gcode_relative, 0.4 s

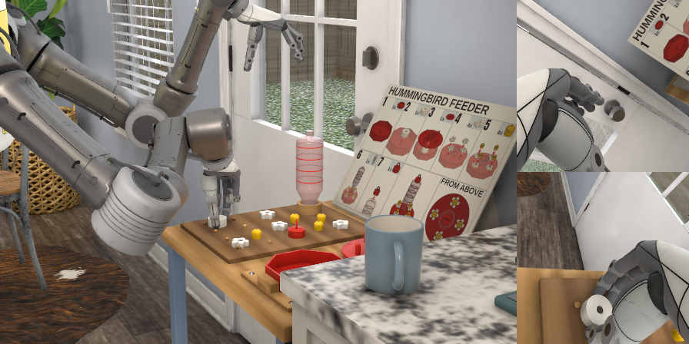R 519 -35 26, 0 0 -100, 40 92 0, 32, tips 14 24 134, 25 72 135, 6 72 135, -11 43 70. L 698 213 312, 18 26 -95, -98 3 -18, 104, tips 9 10 133, 25 -112 135, 6 -113 135, -11 -113 131. Base. Camera 273 -1521 508, 21 95 -25, 98 -22 -1

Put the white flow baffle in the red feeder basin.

T1 G91 G1 X6.7 Y-21.5 Z21.8 A0.0 B0.1 C-2.3 S15.9
T1 M100 (thumb) 0.4 1.1 0.3
T1 M100 (index) -0.2 -1.6 0.3
T1 M100 (middle) 0.0 -1.5 -0.7
T1 M100 (ring) 0.0 0.1 -2.4
